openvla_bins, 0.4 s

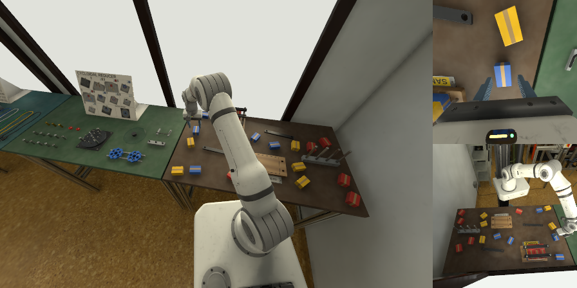R -141 -118 947, 0 60 80, -100 -3 2, 56. Base. Camera 741, 0 -61 -79

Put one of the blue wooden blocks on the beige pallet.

130 132 134 128 128 128 129 128 128 128
